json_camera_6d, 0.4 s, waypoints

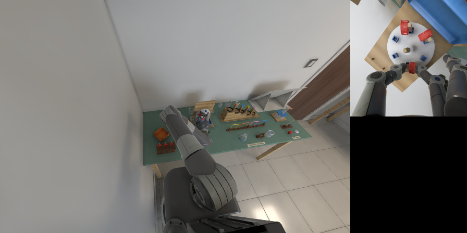R 244 -14 1083, 4 -74 67, -78 39 49, 2, tips 0 -15 174, 30 94 176, 0 10 175, -30 95 176. Base. Camera 998, 0 -62 -79
{"arm": {"position": [0.244, -0.014, 1.083], "rotation": [0.625, 0.545, 0.559, -0.780, 0.395, 0.486], "gripper": 0.002, "thumb": [0.000, -0.015, 0.174], "index": [0.030, 0.094, 0.176], "middle": [0.000, 0.010, 0.175], "ring": [-0.030, 0.095, 0.176]}, "base": [0.000, 0.000, 0.000]}

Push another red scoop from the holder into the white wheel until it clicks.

{"arm": {"position": [0.244, -0.011, 1.081], "rotation": [0.624, 0.543, 0.561, -0.780, 0.395, 0.486], "gripper": 0.000, "thumb": [0.000, 0.008, 0.162], "index": [0.030, 0.095, 0.176], "middle": [0.000, -0.019, 0.161], "ring": [-0.030, 0.095, 0.176]}, "base": [0.000, 0.000, 0.001]}
